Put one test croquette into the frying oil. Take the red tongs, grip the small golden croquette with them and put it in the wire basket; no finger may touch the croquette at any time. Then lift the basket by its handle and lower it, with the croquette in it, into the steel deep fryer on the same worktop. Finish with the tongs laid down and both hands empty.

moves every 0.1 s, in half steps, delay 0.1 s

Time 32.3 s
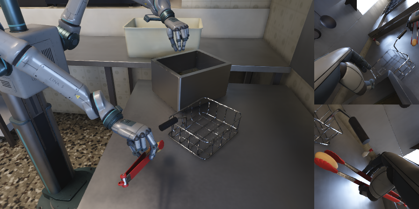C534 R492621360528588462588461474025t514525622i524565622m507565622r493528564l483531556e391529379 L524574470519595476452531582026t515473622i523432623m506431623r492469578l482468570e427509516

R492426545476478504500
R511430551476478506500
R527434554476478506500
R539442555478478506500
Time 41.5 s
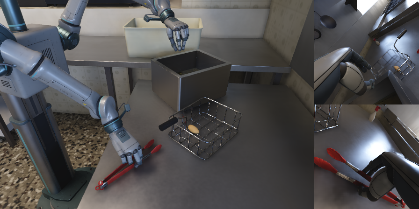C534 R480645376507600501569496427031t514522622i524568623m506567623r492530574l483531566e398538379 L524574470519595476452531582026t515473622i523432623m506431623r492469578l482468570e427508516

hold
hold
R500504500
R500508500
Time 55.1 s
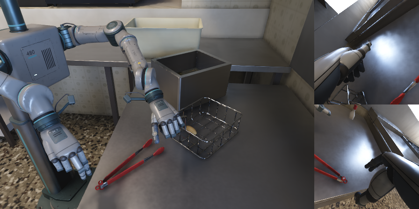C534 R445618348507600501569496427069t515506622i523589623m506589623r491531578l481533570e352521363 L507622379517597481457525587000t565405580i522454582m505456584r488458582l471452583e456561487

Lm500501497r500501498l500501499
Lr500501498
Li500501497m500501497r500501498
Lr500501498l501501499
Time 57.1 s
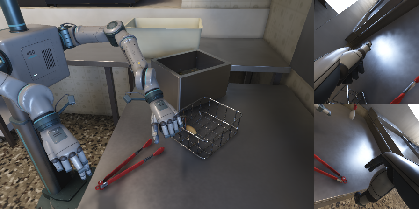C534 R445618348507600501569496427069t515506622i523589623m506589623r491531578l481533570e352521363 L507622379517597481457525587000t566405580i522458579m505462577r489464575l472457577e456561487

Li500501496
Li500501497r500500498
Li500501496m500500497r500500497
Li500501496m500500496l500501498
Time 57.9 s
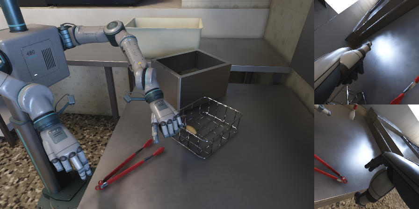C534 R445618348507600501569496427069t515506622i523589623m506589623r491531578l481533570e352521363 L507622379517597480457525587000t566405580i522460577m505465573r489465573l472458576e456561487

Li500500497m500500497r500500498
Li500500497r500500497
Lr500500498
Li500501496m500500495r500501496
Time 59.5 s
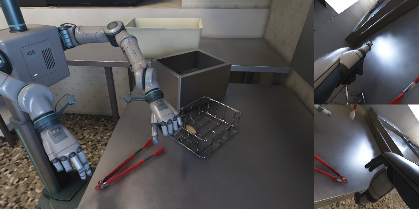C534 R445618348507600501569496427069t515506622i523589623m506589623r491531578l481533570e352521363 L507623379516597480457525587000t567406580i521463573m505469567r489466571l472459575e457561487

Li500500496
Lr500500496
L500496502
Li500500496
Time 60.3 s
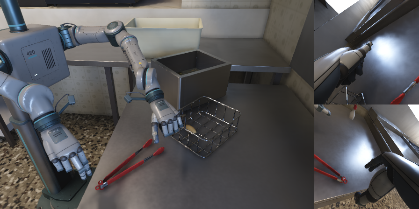C534 R445618348507600501569496427069t515506622i523589623m506589623r491531578l481533570e352521363 L507622379516597480457525587000t567406580i521464571m505470566r489467570l472459574e457561487

L500494500504500496500i500500497m500499497
L502486500507500493500r500500497
L504482498509500491500i500500494m500499493r500500494l500501497
L506480497509500489500r500500494l500501497
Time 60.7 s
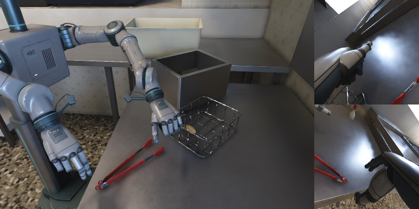C534 R445618348507600501569496427069t515506622i523589623m506589623r491531578l481533570e352521363 L507622379517597480457525587000t567406579i521464571m505469566r489467571l472459574e456561487

L504476498509500489500
L504468500511500489500i501500494
L502456500511500489500
L500442498509500491500m500499493l500501497e494478497
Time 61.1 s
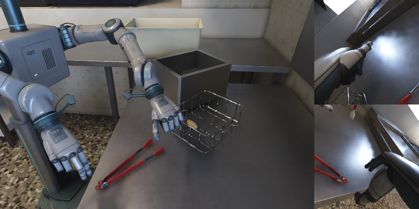C534 R445618348507600501569496427069t515506622i523589623m506589623r491531578l481533570e352521363 L509618378521596484458524588000t568406579i521465570m505470565r489468570l472460574e455558485

L498434500507500493500i500500494
L500434502
L498448500
L498472500i500500494r500500494
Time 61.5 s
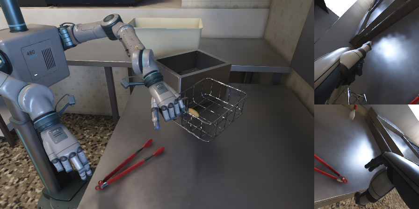C534 R445618348507600501569496427069t515506622i523589623m506589623r491531578l481533570e352521363 L509604378524596487459522588000t568406579i522466569m505470564r489468570l472460574e454553486

Ll500501497
hold
Li500500494
L498498500505500493500
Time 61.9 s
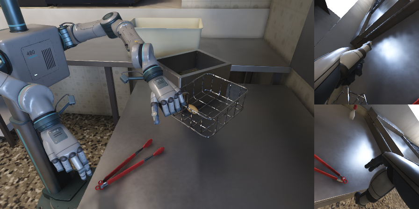C534 R445618348507600501569496427069t515506622i523589623m506589623r491531578l481533570e352521363 L509601378524596487459522588000t568406579i522467568m505470564r489468569l472460574e454552486

L498490500
L496460500504502498500i500500494
L496426502500504500500
L494410503500504498500m500499493
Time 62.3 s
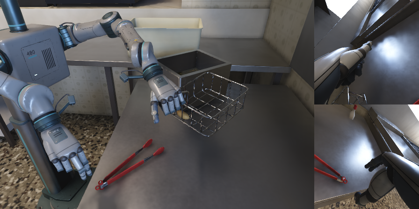C534 R445618348507600501569496427069t515506622i523589623m506589623r491531578l481533570e352521363 L509598378524596487459522589000t568406579i522467567m505470564r489468569l472460574e454551486

L492410503500504498500e494482503
L494408503500504500500i500500494e494486499
L496414504500504500500l500501497e490482497
L495416507500504500500r500500494e488476497
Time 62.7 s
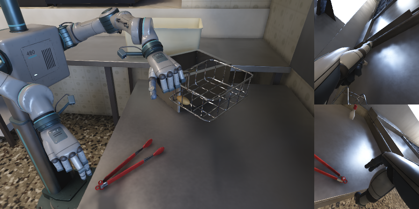C534 R445618348507600501569496427069t515506622i523589623m506589623r491531578l481533570e352521363 L508579379521596483461525589000t569407579i521467566m505471563r489468569l472461573e453547487

L493424515500504500500e490476503
L490434527e496476520
L490452543502504498500e502480542
L489468559i500500494e506480566
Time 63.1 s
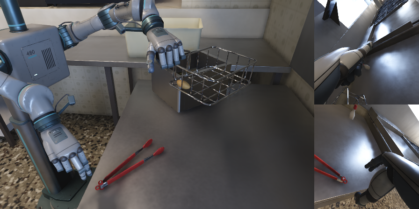C534 R445618348507600501569496427069t515506622i523589623m506589623r491531578l481533570e352521363 L506564382518596479463526589000t569407579i521468566m505471563r489469568l472461573e452543489

L491484573504504498500e509486579
L489490581504506496500e508492588
L488494585506506495500e502496588
L486498586m500499493e496500589
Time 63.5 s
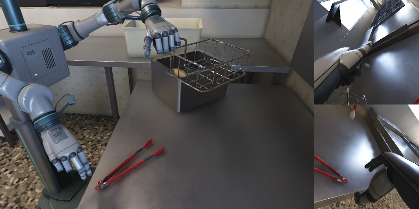C534 R445618348507600501569496427069t515506622i523589623m506589623r491531578l481533570e352521363 L504559396517596477466527590000t569407579i521468565m505471563r489469568l472461573e455540506

L486498586506504497500e494506585
L488498585506506497500e489510581
L488498587506506495500r500500494e487512579
L488500587506506495500e483514578
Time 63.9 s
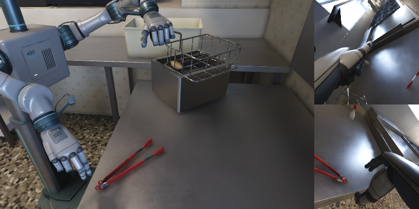C534 R445618348507600501569496427069t515506622i523589623m506589623r491531578l481533570e352521363 L502559413516596477468527591000t569407579i521468565m505471562r489469568l472461573e454542525

L488502585e480516570
L487502583506504497500i501499494e476520568
L488502585504506498500e474522567
L488502585
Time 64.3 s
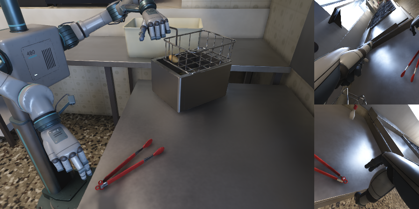C534 R445618348507600501569496427069t515506622i523589623m506589623r491531578l481533570e352521363 L499560434516596477472527592000t569407579i521468565m505471562r489469567l472461572e450547542

L488502587506504495500
L488502587506506495500
L488504585
L488504585506504497500l500501498
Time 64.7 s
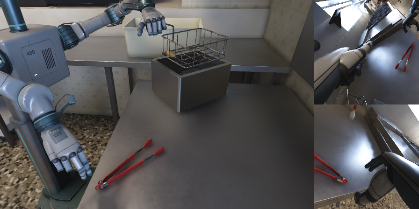C534 R445618348507600501569496427069t515506622i523589623m506589623r491531578l481533570e352521363 L497561450515596476474527593000t569407579i522468565m505471562r489469567l472461572e443552556

L489502581506506497500
L492500549
L495498516l500501497
Lr500500494
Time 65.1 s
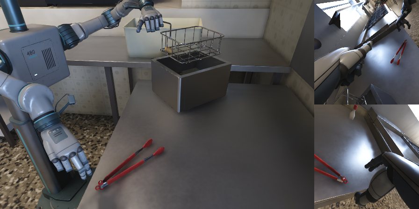C534 R445618348507600501569496427069t515506622i523589623m506589623r491531578l481533570e352521363 L495562469514596476478527594000t569407579i522468565m505471562r489470567l472462572e436558564

L500496496
L500496498503500494500
hold
L498502500501500494500
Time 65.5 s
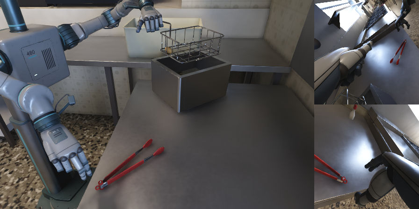C534 R445618348507600501569496427069t515506622i523589623m506589623r491531578l481533570e352521363 L495562468513596476478526594000t569407579i522468565m505472562r489470566l472462572e436558564

L498514496499502494500
L497522492499502494500m500499493
L497524492500502496500
L497524494500502496500
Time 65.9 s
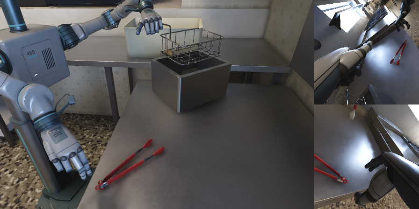C534 R445618348507600501569496427069t515506622i523589623m506589623r491531578l481533570e352521363 L494565467514596474479529593000t569407579i522468565m505472561r489470566l472462571e435559565

L498526498
L498528498
L500528498503500494500
L500530500
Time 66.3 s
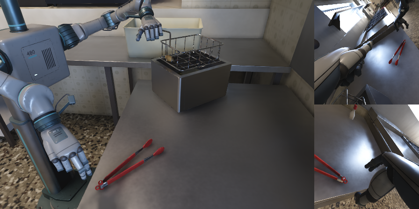C534 R445618348507600501569496427069t515506622i523589623m506589623r491531578l481533570e352521363 L494572466513595472479530593000t569407579i522468565m505472561r489470566l472462571e434561566

L498536502r500499494
L498546502
L500554500
L500562500
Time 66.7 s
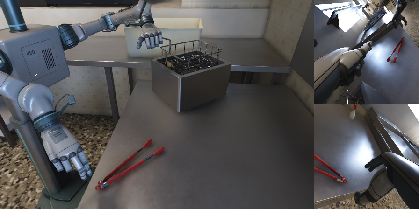C534 R445618348507600501569496427069t515506622i523589623m506589623r491531578l481533570e352521363 L494579466513595472479530593000t569407579i522468565m505472561r489470566l472462571e433563568

L500564500
L498564500
L498560500
L498550500
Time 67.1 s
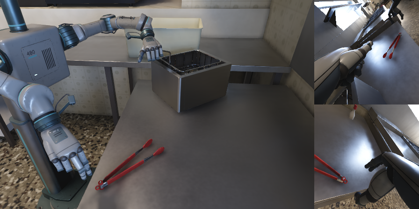C534 R445618348507600501569496427069t515506622i523589623m506589623r491531578l481533570e352521363 L494593466513595472479531593000t569407579i522468565m505472561r489470566l472462571e431566569

L500538500
L500526500
L498524502
L498518502
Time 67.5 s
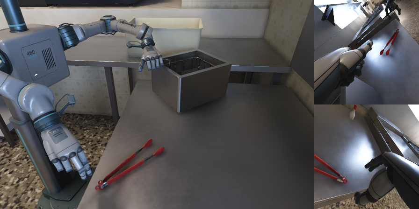C534 R445618348507600501569496427069t515506622i523589623m506589623r491531578l481533570e352521363 L494604466513595472480531593000t569407579i522468565m505472561r489470566l472462571e431568570

hold
hold
L500498500
Ll500501497
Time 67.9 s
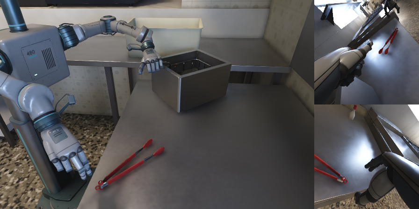C534 R445618348507600501569496427069t515506622i523589623m506589623r491531578l481533570e352521363 L494607467514595472480531593000t569407579i522468565m505472561r489470566l472462571e431568570

L500500500500500500500t496498500i500499500m500498500r500499500l500499501
Li499489524m500489528r500489521l499490514
Lt497498501i500464541m500460550r498462541l497473523
Lt498499500i501453538m500449547r497453539l496469521
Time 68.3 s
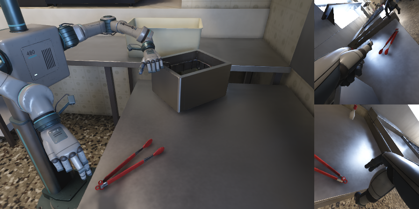C534 R445618348507600501569496427069t515506622i523589623m506589623r491531578l481533570e352521363 L494607466512595471479531593000t569407579i522467566m505472563r489470567l472462572e431568570

Lt497498500i502463521m500458525
Lt498499500i501482506m500477508l498488503
Lt498499500i501492501m500488502r500492502l499496501
Lt498499500
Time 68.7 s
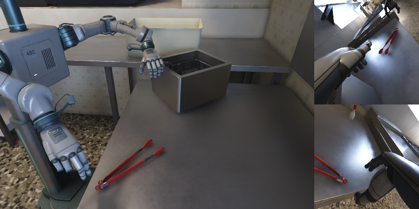C534 R445618348507600501569496427069t515506622i523589623m506589623r491531578l481533570e352521363 L494607466514595472480531593000t565405580i523422609m505421614r487423609l468430595e431568570

Li500497500r500498500
hold
hold
L500480496
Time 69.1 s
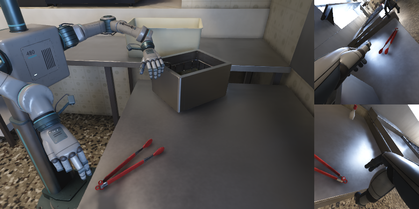C534 R445618348507600501569496427069t515506622i523589623m506589623r491531578l481533570e352521363 L494607466514595472480531593000t564404580i523418609m505414615r487420610l468429596e431568570

L499458494
L497448492
L497446492t500501500
L495448492
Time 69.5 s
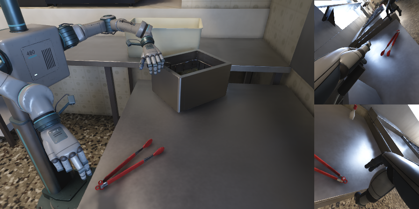C534 R445618348507600501569496427069t515506622i523589623m506589623r491531578l481533570e352521363 L494600465514595472480531593000t564404580i523418609m505414615r487420610l468429596e431567569

L493450491
L485448487t501500500
L476442484
L466438479
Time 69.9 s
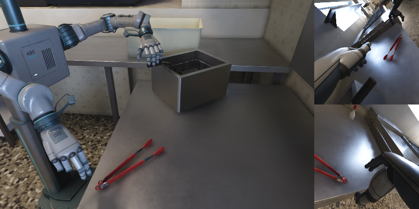C534 R445618348507600501569496427069t515506622i523589623m506589623r491531578l481533570e352521363 L492588463514595472479530593000t564405580i523418609m505414615r487420610l468429596e432564568

L460438476e507490493
L455440474e507490493
L458446476e509488491
L474464484e505488493
